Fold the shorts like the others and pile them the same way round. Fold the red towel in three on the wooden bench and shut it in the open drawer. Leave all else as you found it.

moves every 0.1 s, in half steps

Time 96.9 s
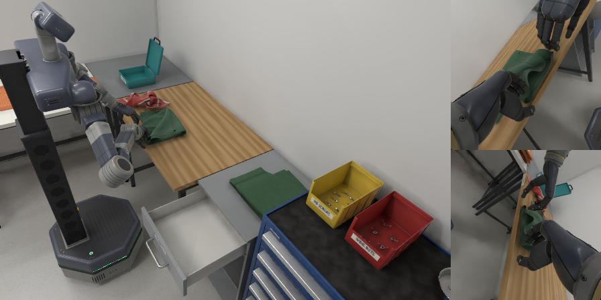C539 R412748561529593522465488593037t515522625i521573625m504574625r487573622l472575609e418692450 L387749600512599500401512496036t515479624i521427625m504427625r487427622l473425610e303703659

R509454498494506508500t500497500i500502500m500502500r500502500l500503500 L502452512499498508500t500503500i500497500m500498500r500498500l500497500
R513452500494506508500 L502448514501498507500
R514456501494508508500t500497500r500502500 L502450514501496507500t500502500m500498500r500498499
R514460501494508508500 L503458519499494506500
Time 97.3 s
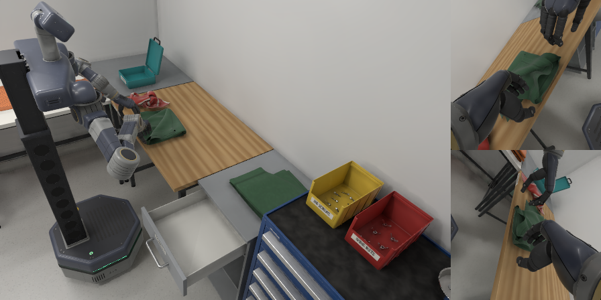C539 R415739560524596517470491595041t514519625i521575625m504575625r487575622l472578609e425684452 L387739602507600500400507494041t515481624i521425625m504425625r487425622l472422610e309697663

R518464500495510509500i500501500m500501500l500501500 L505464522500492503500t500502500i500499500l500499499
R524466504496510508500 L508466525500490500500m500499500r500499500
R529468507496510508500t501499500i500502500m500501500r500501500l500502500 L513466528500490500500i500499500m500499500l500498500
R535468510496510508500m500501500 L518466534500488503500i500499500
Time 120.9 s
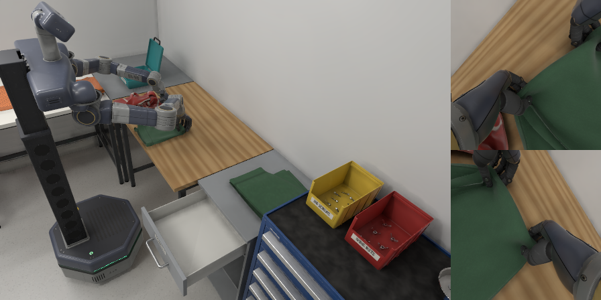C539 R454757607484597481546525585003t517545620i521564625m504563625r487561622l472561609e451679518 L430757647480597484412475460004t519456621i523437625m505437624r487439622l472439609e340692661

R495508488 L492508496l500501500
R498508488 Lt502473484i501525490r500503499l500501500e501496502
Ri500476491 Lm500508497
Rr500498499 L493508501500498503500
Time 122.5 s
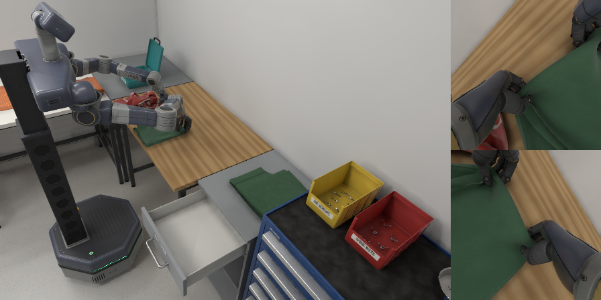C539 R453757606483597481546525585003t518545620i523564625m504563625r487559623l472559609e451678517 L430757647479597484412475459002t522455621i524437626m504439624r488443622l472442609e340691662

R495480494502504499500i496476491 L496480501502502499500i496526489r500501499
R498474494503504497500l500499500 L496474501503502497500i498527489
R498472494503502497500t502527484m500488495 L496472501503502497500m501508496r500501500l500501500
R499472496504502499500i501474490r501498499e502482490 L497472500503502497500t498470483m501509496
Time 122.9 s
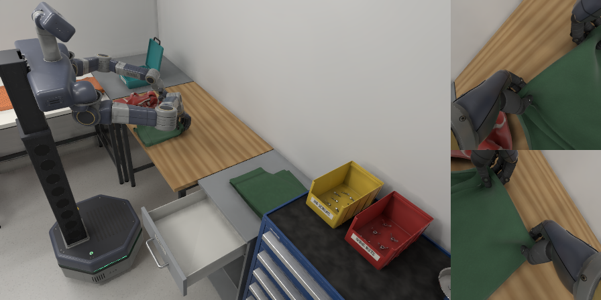C539 R453752605484597483548523584002t518546620i518565626m504562625r487558622l472559609e451676515 L430752646481597486411477461002t521455621i522437626m504440624r488444622l472442609e339689663

R499470496504504499500 L498470501503502497500r500501500
R499468496t502527484 L498468501503502497500
R496468495502504499500r500498499l500499500 L498468501503504497500i499528489r500501500
R498464494503504497500t500528483m501488495 L498464501503504497500
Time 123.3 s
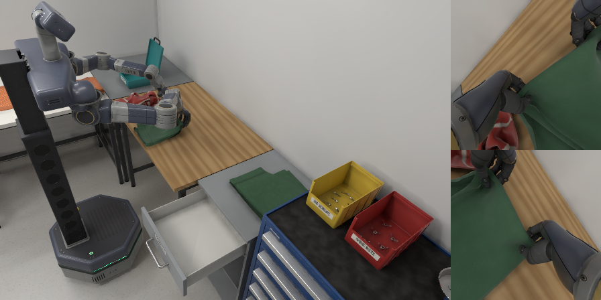C539 R452746605484598485551521584003t521545621i526563626m504562625r488558622l472558609e452672513 L430746647483598489410480463001t520455621i521436627m504441624r488445622l472443609e338687664

R498464494505504496500r500497500 L499464498503502497500e499480506
R496462495504504499500 L499462498503502497500t500470482i498528488r500501500l501501500e499478506
R496460495504504499500t499529483 L499460498503504495500m501509496e497480505
R496458495504506499500r500498499 L499458498503504495500
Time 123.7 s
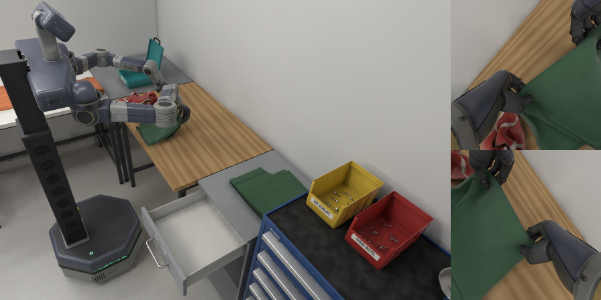C539 R452738604486598489554517583002t522545621i526563626m505562625r487557623l472558609e452668510 L430738646485598491408483465001t520455621i519437627m504441624r488446622l473444609e337682665

R496458495506506498500e499472490 L497458500505504496500
R496456495506504498500e499474490 L497456500505504496500i501529488
R498454494505504496500e499480490 L499454498503504497500
R498452494505506496500e498476491 L499452498503506497500
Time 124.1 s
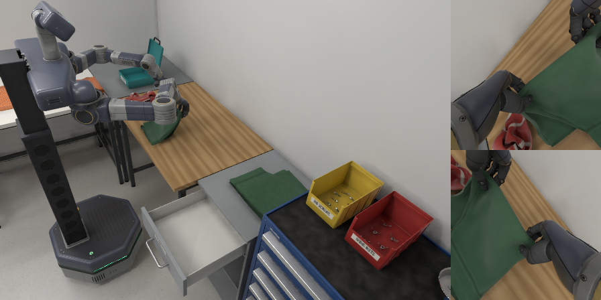C539 R452730604487599492556514581002t522545621i526563626m505562625r487557622l472558609e452663508 L430730647488599494407486467001t521455621i520437627m505441624r488446622l473444609e336677666

R495450494506506498500 L499450498503506495500m500509496
R495462497504504499500 L499462498t499470482
R496480498 L499482498502502499500
hold
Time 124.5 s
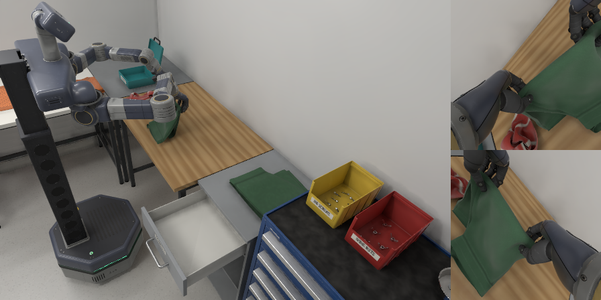C539 R451721603489599496560510580002t521545621i526563626m505562625r487557622l472558609e451659506 L430721646490599496405489470001t522455621i522437627m505441624r488446622l473444609e336675666

L499500498
hold
hold
hold
hold
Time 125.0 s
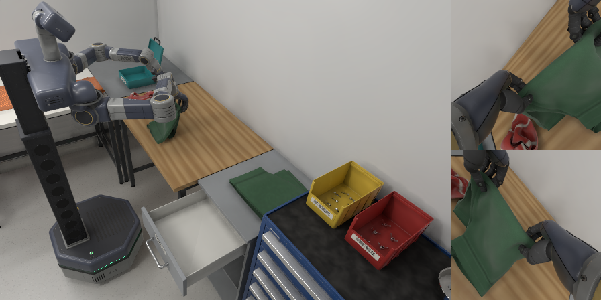C539 R451721603489599496559510580002t521545621i526563626m505562625r487557622l472558609e451659506 L430721646490599496405489470001t522455621i522437627m505441624r488446622l473444609e336675666

R499480498500504500500 L503480503502502499500
R498462501502506499500 L508462506504506499500
R497456503504508499500 L512456508504508499500
R496458501504510499500e495476504 L515458508504508499500e513476497
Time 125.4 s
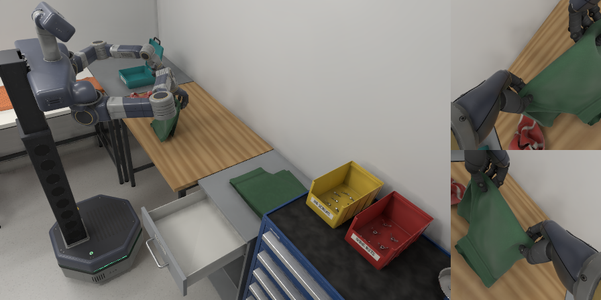C539 R451714604489599498563509577003t521545621i526563626m505562625r487557622l472558609e451656506 L433714648491600499404491474001t522455621i522437627m505441624r488446622l473444609e337672666

R497460503502512499500e495472507 L516460510506510498500e513476497
R495460504502512499500 L517462512506512498500
R494464505503512497500 L519464513506514498500
R494466505503514497500 L522466513506514498500
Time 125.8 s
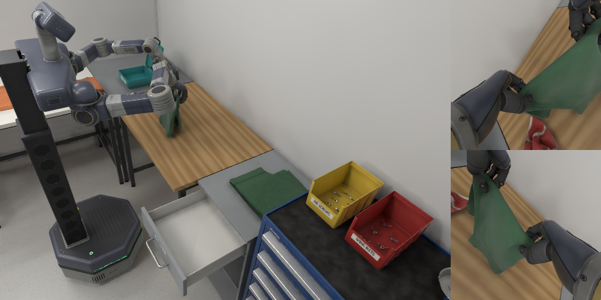C539 R450707605490600500570507571003t521545621i526563626m505562625r487557622l472558609e450651508 L437706651492600504402493483001t522455621i522437627m505441624r488446622l473444609e340668666

R495468507506514498500 L524468514507514496500
R495470507506516498500 L524470514507516496500
R494470508503516497500 L526472512507516496500
R494470508503516497500e493476519 L526474515507516496500
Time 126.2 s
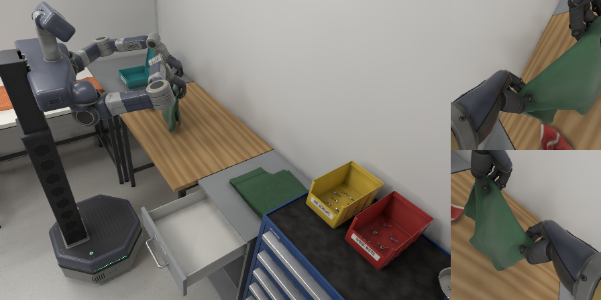C539 R450700608492600504578504562003t521545621i526563626m505562625r487557622l472558609e449647510 L443700655495599510400496494001t523454621i522437627m504441624r488446622l473444609e344666664

R492474509505516496500e493480519 L526476515509516498500
R492476509505516496500e493484519 L526476512510516497500
R493478511504518499500e495492522 L527478511509518495500
R495480512506518498500e498500525 L527480511507518496500
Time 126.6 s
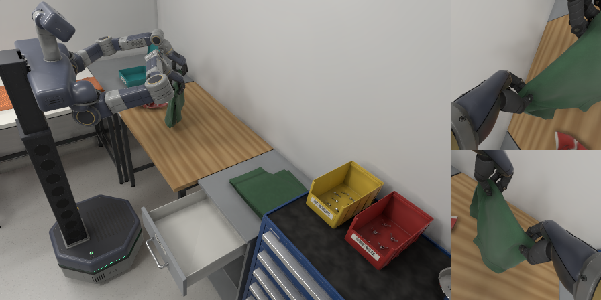C539 R449696611495600508586500551003t521545621i526564626m505562625r487557622l472558609e447643515 L450696658499599516400498508001t523454621i522437627m504441624r488446622l473444609e349664662

R495482512505516496500e499506527 L527482511507516496500
R493484511503516497500l501499500e497506528 L527484511507516496500
R492484512503516497500e496502527 L525484508507516496500
R493486514505516496500 L523486509510516497500
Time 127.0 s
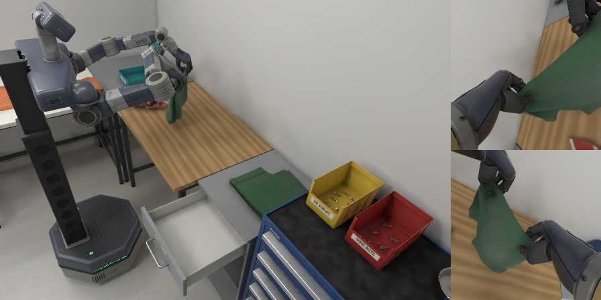C539 R448693614498599511591497541003t520545621i526564626m505562625r487557622l473557609e447643520 L456692660504598521402499520000t523454621i522437627m504441624r488446622l473444609e354663659

R495486512505516496500 L522488508510514497500
R493488511503514497500e496508527 L521490506507514496500
R493490511503512497500e499516527 L521492506506512498500
R493494511503512497500e498514525 L519494505506512498500
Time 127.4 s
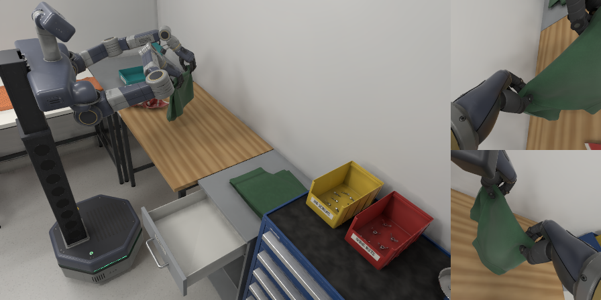C539 R447691617501599513595495532003t520545621i526564626m505562625r487557622l473557609e446644526 L460691662507597525404500529000t523454621i522437627m504441625r488446622l473444609e358662657

R495494509504512499500 L517494504506510498500
R495494509504510499500 L514496504506510498500
R497494505502508499500 L511496504505508496500
R495496504502506499500 L510498502503506497500
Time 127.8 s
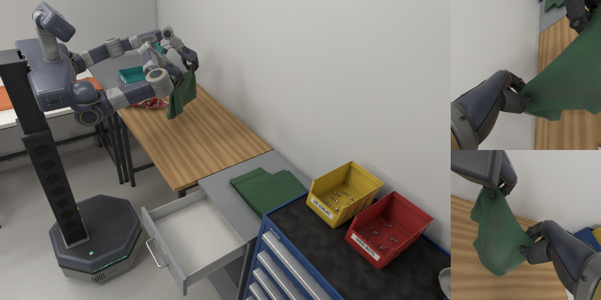C539 R447690620503599515597494524003t520545621i526564626m505562625r487557622l473557609e444645530 L465690663511595528407500537000t523454621i522437627m504441625r488446622l473444609e362662654

R497498503502504499500
hold
L497498500502500499500
hold
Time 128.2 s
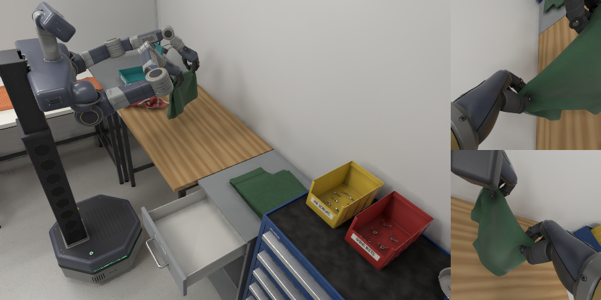C539 R447690620503599515597493522003t520545621i526564626m505562625r487557622l473557609e444645532 L465690663512595528408500538000t523454621i522437627m504441625r488446622l473444609e362662654

hold
hold
B502495495
B505485484
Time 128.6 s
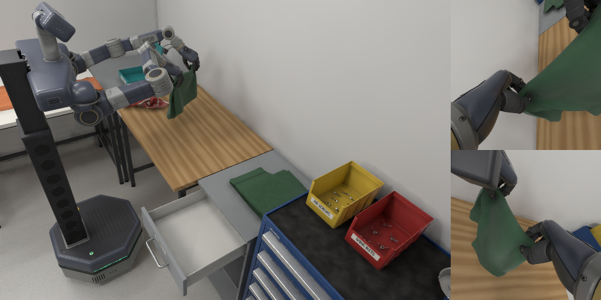C539 R448690619504599515597493521003t520545621i526564626m505562625r487557622l473557609e445645531 L467690662513595528408501539000t523454621i522437627m504441625r488446622l473444609e363662653

B509473470
B512461458
B515451448
R503498487 B516444441
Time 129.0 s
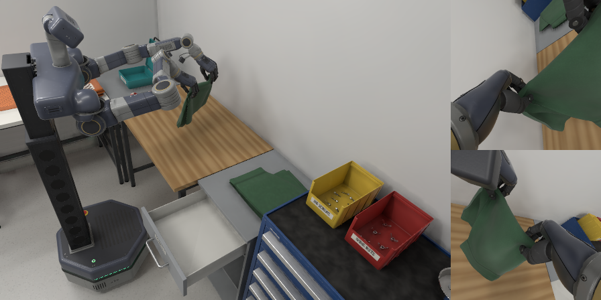C539 R473690589506599514599493508003t520545621i526564626m505562625r487558622l473557609e456645506 L498690629516595526414501551000t523454621i522437627m504441625r488446622l473444609e390662638

B517440436
Lr500501499 B517439435
B517442437
B516446442
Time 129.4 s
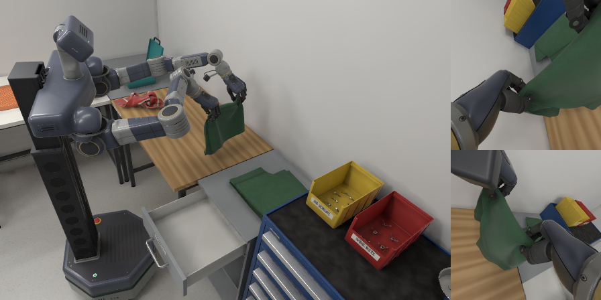C539 R500690543508599513599493489003t520545621i526564626m505562625r487558622l473557609e467645465 L532690577521595522426500567000t523454621i522437627m504441625r488446621l473444609e427662607

B514453449
B512462459
B509473470
B505486484
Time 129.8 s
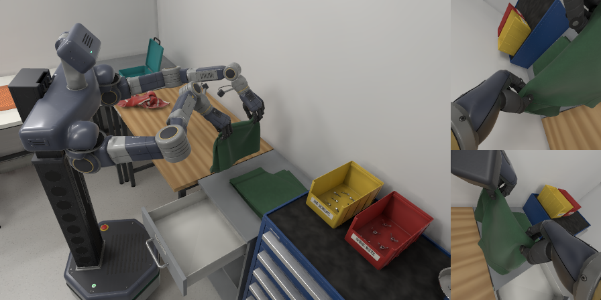C539 R512690513510599513597493478003t519545621i526564626m505562625r487558622l473557609e470645437 L547690543523595520434500575000t523454621i522437627m504441624r488446621l473444609e449662583

hold
hold
hold
hold
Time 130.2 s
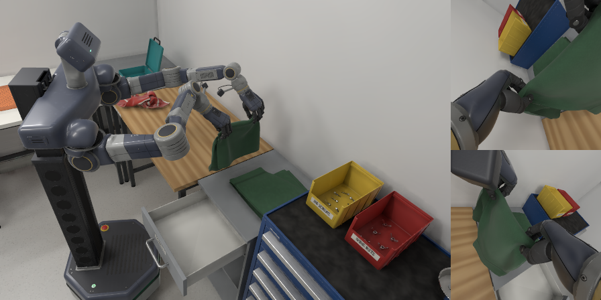C539 R511690515510599512597493478003t519545621i526564626m505562625r487558622l473557609e470645436 L547690546523595520434501575000t523454621i522437627m504441624r488446621l473444609e450662582

hold
hold
hold
hold
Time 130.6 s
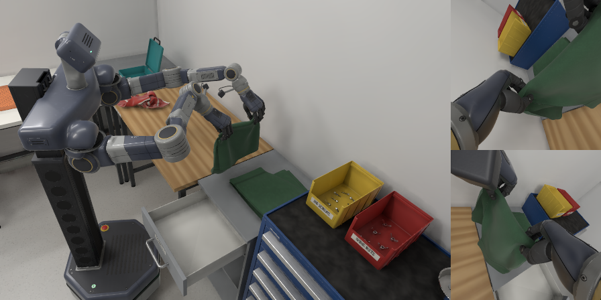C539 R512690514510599512597493477003t519545621i526564626m505562625r487558622l473557609e470645435 L547690544523595520434500575000t523454621i522437627m504441624r488446621l473444609e451662581

hold
hold
R499498498 L497498497500500500500
hold
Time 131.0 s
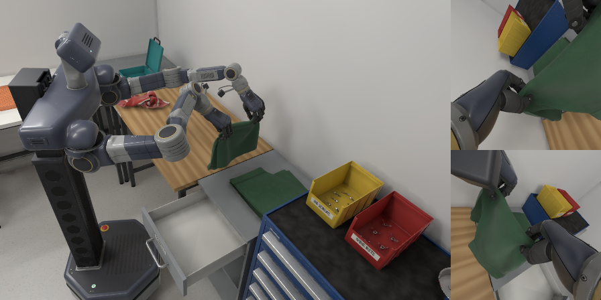C539 R512690514510599512597493478003t519545621i526563626m505562625r487558622l473557609e470645435 L547690544523595520434500575000t523454621i522437627m504441624r488446621l473444609e451662581

hold
hold
hold
hold
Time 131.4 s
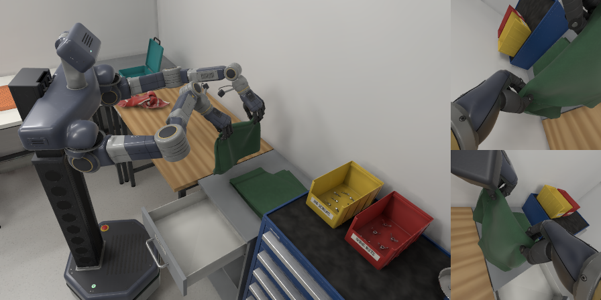C539 R512690514510599512597493478003t519545621i526563626m505562625r487558622l473557609e470645435 L547690544523595520434500575000t524454621i522437627m504441624r488446621l473444609e451662581

hold
hold
hold
hold
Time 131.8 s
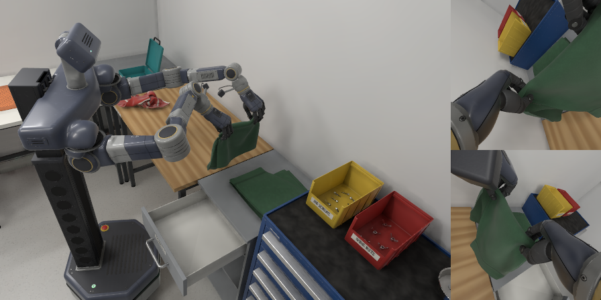C539 R512690514510599512597493478003t519545621i526563626m505562625r487558622l473557609e470645435 L547690544523595520434500575000t524454621i522437627m504441624r488446621l473444609e451662581

hold
hold
hold
hold
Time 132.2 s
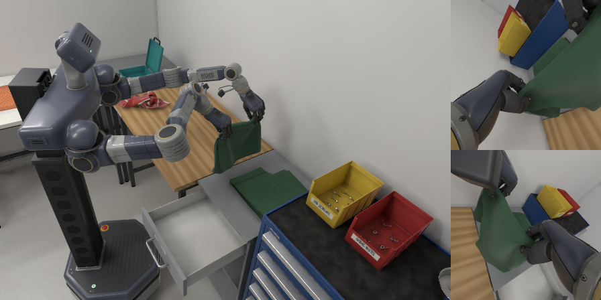C539 R512690514510599512597493478003t519545621i526563626m505562625r487558622l473557609e470645435 L547690544523595520434500575000t524454621i522437627m504441624r488446621l473444609e451662581

hold
hold
hold
hold
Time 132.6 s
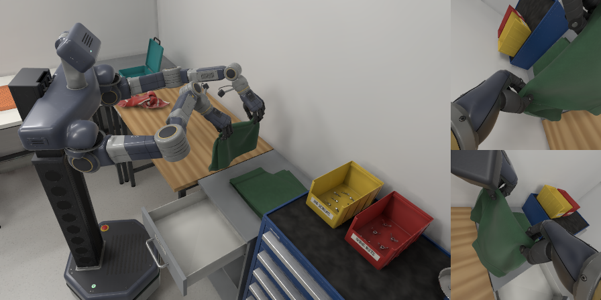C539 R512690514510599512597493478003t519545621i526563626m505562625r487558622l473557609e470645435 L547690544523595520434500575000t524454621i522437627m504441624r488446621l473444609e451662581

hold
hold
hold
hold
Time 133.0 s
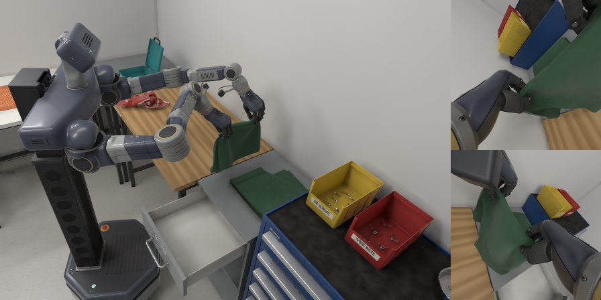C539 R512690514510599512597493478003t519545621i526563626m505562625r487558622l473557609e470645435 L547690544523595520434500575000t524454621i522437627m504441624r488446621l473444609e451662581

hold
hold
hold
hold
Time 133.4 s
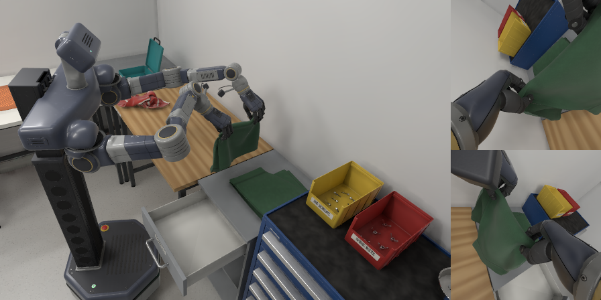C539 R512690514510599512597493478003t519545621i526563626m505562625r487558622l473557609e470645435 L547690544523595520434500575000t524454621i522437627m504441624r488446621l473444609e451662581

hold
hold
hold
hold
